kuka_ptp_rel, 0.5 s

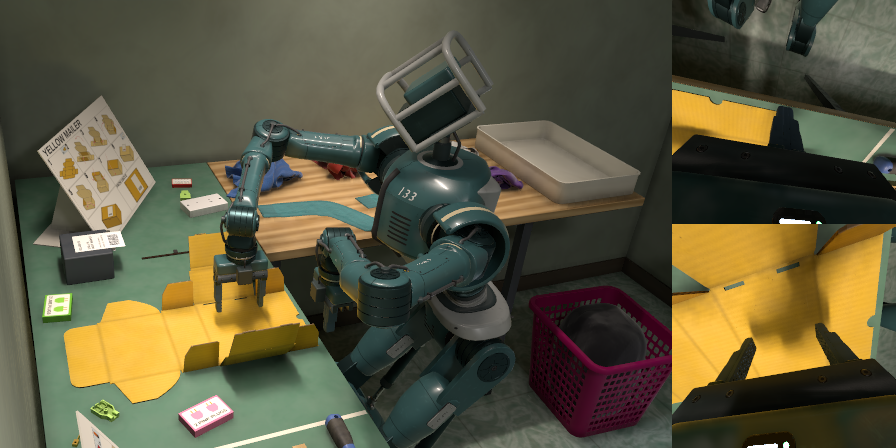R joints 98 11 -106 85 100 -76 -22, 464 5 48, 0 1 -100, -100 -8 0, 84. L joints 101 40 -107 137 89 -77 104, 287 122 52, 0 0 -100, -14 99 0, 0. Torso joints 309. Base. Camera 691 1325 991, -28 -83 -48, -96 27 9

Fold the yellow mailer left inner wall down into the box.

R: PTP_REL {A1 -0.75, A2 -0.36, A3 -0.16, A4 -0.51, A5 -0.50, A6 0.28, A7 -2.01}
